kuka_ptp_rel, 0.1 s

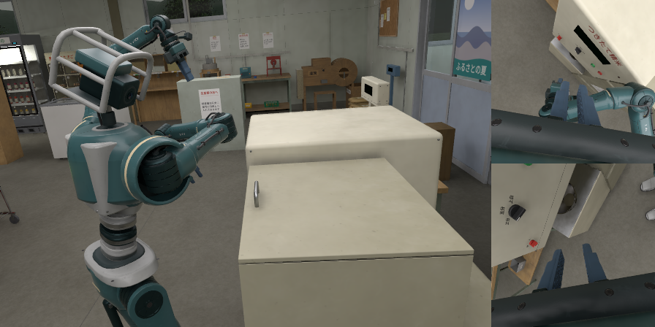R joints 98 -16 -98 89 -97 102 20, 361 108 1083, 34 -29 -89, -93 6 -37, 30. L joints 154 34 -109 83 -44 93 -142, 412 140 1462, 28 -25 -93, -24 -95 19, 14. Torso joints 503. Camera -360 -1041 1589, 61 72 -33, 74 -67 -8

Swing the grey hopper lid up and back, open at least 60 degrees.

R: PTP_REL {A1 3.36, A2 2.01, A3 1.69, A4 2.66, A5 2.00, A6 -1.83, A7 0.25}
L: PTP_REL {A1 -0.56, A2 -0.39, A3 0.70, A4 -0.47, A5 0.15, A6 -1.16, A7 -0.81}
SET_torso({t1 1.4})
